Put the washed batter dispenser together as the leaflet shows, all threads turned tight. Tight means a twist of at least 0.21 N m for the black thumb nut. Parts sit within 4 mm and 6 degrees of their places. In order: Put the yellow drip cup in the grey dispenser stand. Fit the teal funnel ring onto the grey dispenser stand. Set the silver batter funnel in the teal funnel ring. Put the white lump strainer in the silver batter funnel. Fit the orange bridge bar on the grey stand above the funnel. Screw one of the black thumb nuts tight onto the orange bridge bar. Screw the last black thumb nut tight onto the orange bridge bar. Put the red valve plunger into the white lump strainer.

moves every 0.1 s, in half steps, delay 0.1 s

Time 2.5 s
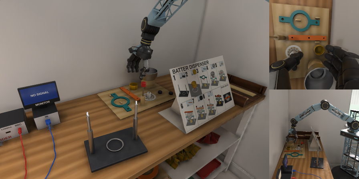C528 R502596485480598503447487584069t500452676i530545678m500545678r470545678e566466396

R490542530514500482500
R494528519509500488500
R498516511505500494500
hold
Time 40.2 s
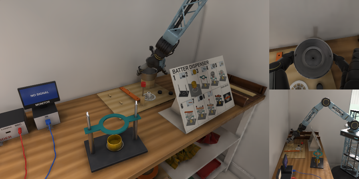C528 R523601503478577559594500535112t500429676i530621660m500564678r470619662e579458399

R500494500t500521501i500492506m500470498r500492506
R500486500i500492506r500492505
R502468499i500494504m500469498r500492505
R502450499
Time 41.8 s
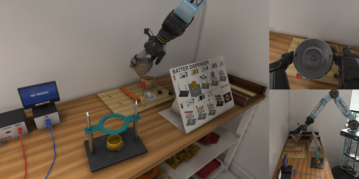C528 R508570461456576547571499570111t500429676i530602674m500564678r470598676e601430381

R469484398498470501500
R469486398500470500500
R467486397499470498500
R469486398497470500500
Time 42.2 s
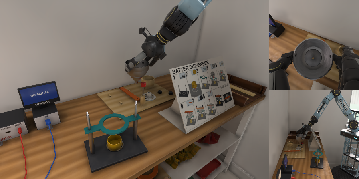C528 R502567442448577538557498582111t500429676i530602674m500564678r470597676e606427379

R469490398498470501500
R470492400498470501500
R470492397499470498500
R470490397499470498500
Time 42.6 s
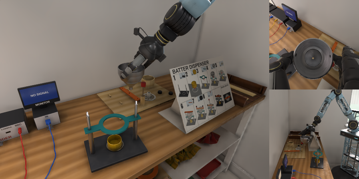C528 R495565417441577524536498593111t500429676i530602674m500564678r470597676e609424376

R470490397499470498500
R472492400497470500500
R470494397499470498500
R473498398499470498500
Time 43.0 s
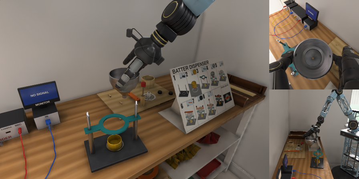C528 R488563395438578511515498599111t500429676i530602674m500564678r470597676e608423373

R471506399499470498500
R476520405497470500500
R480534417498472501500
R489542438500478503500
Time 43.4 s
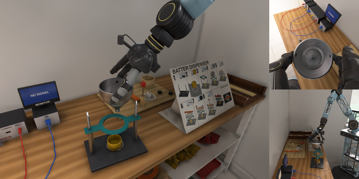C528 R483567374438578497493498600111t500429676i530602674m500564678r470597676e604426377

R495540461500484503500
R497530480498490501500
R500518490498496501500
hold
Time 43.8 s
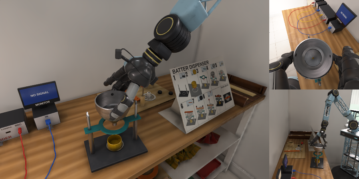C528 R482575368438578492485498599111t500429676i530602674m500564678r470597676e601433385

hold
hold
hold
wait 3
R498506501
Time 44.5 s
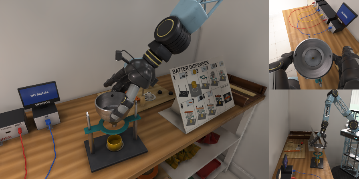C528 R482575368437577492485499599111t500429676i530602674m500564678r470597676e602433385

R498512501499500498500
R497522502
R498526504
R500528503
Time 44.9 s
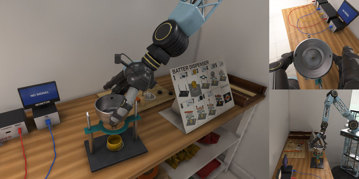C528 R481579368438578491485499599111t500429676i530602674m500564678r470597676e599437388

R500526500
R500522497
R500518500
R501516502
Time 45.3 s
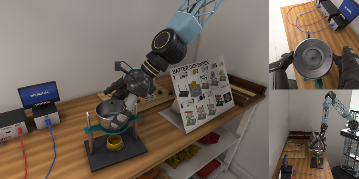C528 R481584368438578491485499599111t500429676i530602674m500564678r470597676e597441392

R500512500
R497512500
hold
hold
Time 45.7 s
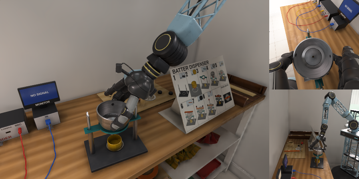C528 R482585368438578491485499599111t500429676i530602674m500564678r470597676e598442393

hold
R496506501500500497500
R496506501501500494500
R496504501501500494500
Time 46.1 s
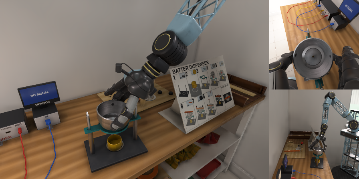C528 R482585368439579491485499599111t500429676i530602674m500563678r470597676e596440391

R497500500501500492500
R497498500500500490500
R496496498501500492500
R499494498502500493500
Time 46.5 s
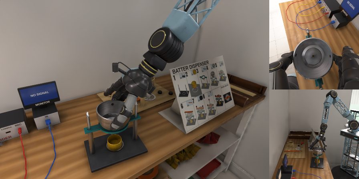C528 R482584368443582491485500599111t500429676i530602674m500563678r470597676e592436384

hold
R500496500500500497500
hold
hold
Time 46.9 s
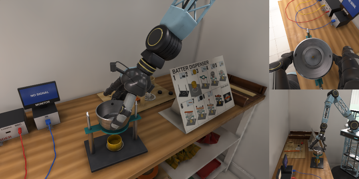C528 R482584369445583492485500599111t500429676i530602674m500563678r470597676e590433380

hold
hold
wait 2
R500502500
R500508500501500502500
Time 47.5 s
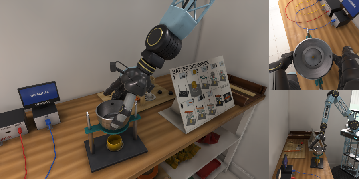C528 R482584368445583492485500599111t500429676i530602674m500563678r470597676e590433380

R500510500500500503500
R500508500
R500504500
hold
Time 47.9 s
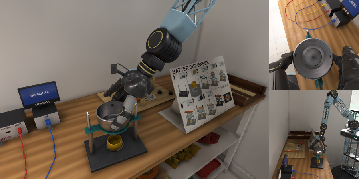C528 R481586369444583492485500599111t500429676i530602674m500563678r470597676e590436383

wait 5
R500502500t500510501i500503498m500485500
Rt500501500i500501500m500500501
Rt500499500m500501500
Ri500501499
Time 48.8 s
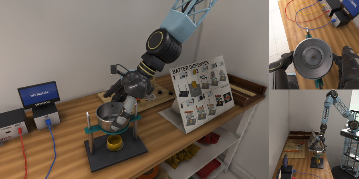C528 R481586368444582492485500599114t500428676i530601674m500566678r470597676e590436384

Rt500499500m500499500
Rt500498500m500501500r500502499
Rt500493501i500506497m500506500r500506497
Rt500487501i500514491m500513500r500516491
Rt500487501i500517488m500516500r500520487
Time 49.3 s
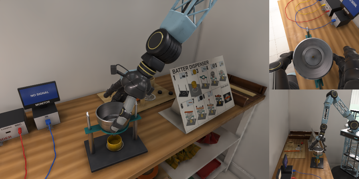C528 R481586368444583492485500599120t500424676i530603673m500568678r470599675e590436384

Rt500490500i500514489r500517488
Ri500510492r500510492
Rt500499499i500508493r500505496
Ri500505496r500504496
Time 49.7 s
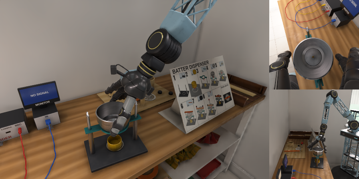C528 R481586368444583492485500599150t500410676i530618663m500584678r470620661e590436384

Rt500502499i500505496r500503497
Rt500502500i500503497
Rt500502500
Rt500502500i500502498r500501499
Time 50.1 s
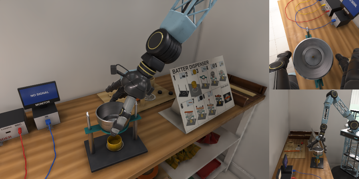C528 R481586368444583492485500599148t500412676i530623659m500584678r470624658e590436384

R503494500t500503500m500496500
R503488500t500506500i500503497m500492500
R506474501t500509500m500490500
R510456500t500511500m500490500
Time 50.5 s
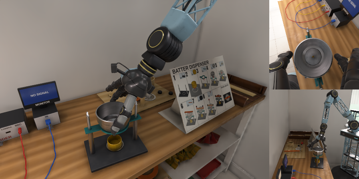C528 R482584368444583492485500599137t500417676i530622660m500578678r470625657e591435383

R515442514502496499500t500509500m500490500
R518436531503492498500t500507500m500489500
R519444558502486496500t500506500m500489500e531464462
R521462582502482493500t500506499m500489500e522482483
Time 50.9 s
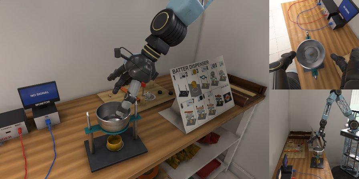C528 R486571375446583490479498598111t500429676i530621660m500563678r470625657e599425373

R525482596501482492500t500507499m500489500e516502508
R530496603501482492500t500508499m500489500e511514524
R531506602502482493500t500509500m500488500e508520534
R533514597505480494500t500509500m500488500e506526541
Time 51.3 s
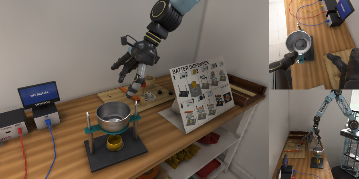C528 R492569396452586484466498594089t500437676i530621660m500549678r470625657e602427377

R534522595505480494500t500510500m500488500
R535528594504480492500t500510500m500489500
R536532591505480494500t500509500m500489500
R537536589507482492500t500510500m500490500
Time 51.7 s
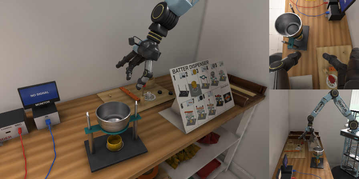C528 R500575416460589480451497587064t500448676i530621660m500536678r470625657e603434387

R537538589507482492500t500511500m500495500
R535542586505480494500t500512500m500496500
R535546586506480495500t500512500
R537546585508482494500t500512500
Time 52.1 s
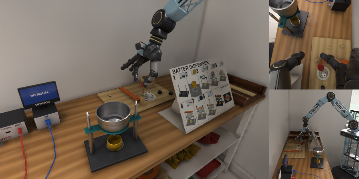C528 R508584435467592478439497579046t500460676i530621660m500529678r470625657e602444397

R534546582508482494500t500502499m500496499r500499501
R534550582506480495500t500506499i500501499m500488497r500495504
R534552582506482495500t500502500i500504496m500501500r500501500
R536548581506484495500t500504500i500504496m500504501e501558542
